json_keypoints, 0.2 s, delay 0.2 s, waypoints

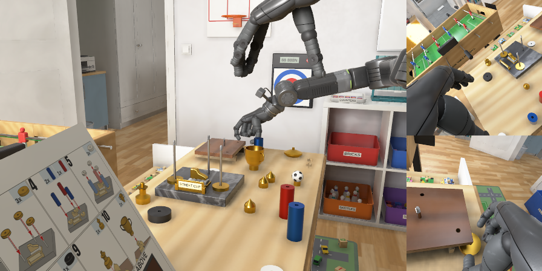R 394 -642 774, 27 20 -94, 60 -80 0, 32, tips 16 15 109, 15 79 109, 6 44 74, -10 40 66, -22 39 59. L 448 25 1081, -9 -11 -99, -82 58 0, 96, tips 15 12 123, 21 -106 124, 4 -106 125, -13 -107 122, -28 -104 102. Base. Camera 596 604 1125, -4 -97 -25, -100 5 0
{"right": {"points": [360.8, -666.7, 886.4, 378.1, -621.4, 773.6, 409.0, -663.1, 773.6], "thumb": [15.7, 14.6, 108.7], "index": [15.5, 79.4, 109.3], "middle": [6.1, 43.6, 74.2], "ring": [-10.1, 40.1, 65.7], "little": [-21.7, 38.5, 59.1]}, "left": {"points": [458.7, 38.2, 1199.6, 401.0, 58.1, 1081.1, 495.8, -8.8, 1080.5], "thumb": [15.1, 12.0, 123.1], "index": [21.1, -105.7, 124.2], "middle": [4.0, -106.2, 125.3], "ring": [-12.5, -106.9, 121.6], "little": [-28.1, -104.4, 102.2]}, "base": [0.0, 0.0, 0.000]}

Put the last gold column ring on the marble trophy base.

{"right": {"points": [365.1, -666.9, 877.0, 384.1, -623.8, 764.2, 411.7, -661.1, 764.1], "thumb": [15.8, 19.5, 107.7], "index": [16.5, 74.4, 108.3], "middle": [6.1, 43.6, 72.2], "ring": [-10.1, 40.1, 63.7], "little": [-20.7, 39.5, 58.1]}, "left": {"points": [458.9, 38.3, 1199.4, 401.2, 58.2, 1080.9, 496.0, -8.7, 1080.3]}, "base": [-0.1, 0.0, 0.000]}
